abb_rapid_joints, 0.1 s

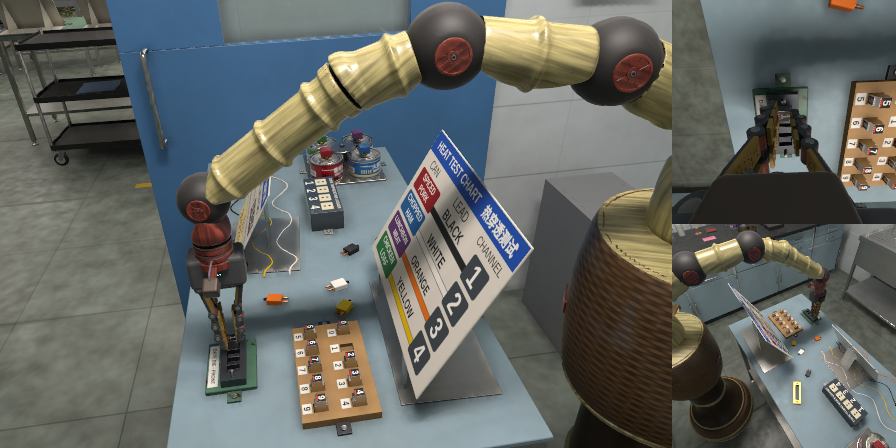R joints -24 66 6 54 1 54 81, 752 327 910, -1 0 -100, -84 -54 1, 15. Torso joints 351. Base. Camera 274 881 1566, 36 -77 -52, -91 -40 -4
MoveAbsJ [-24.1,65.6,6.3,54.4,0.6,53.8,81.3], vmax, fine, tool0;
g_MoveTo 15.2;
Set_torso [350.6];
Set_base [0.0,0.0,0.0];

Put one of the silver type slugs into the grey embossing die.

MoveAbsJ [-24.2,65.4,6.5,54.6,0.3,53.1,81.5], vmax, fine, tool0;
g_MoveTo 28.3;
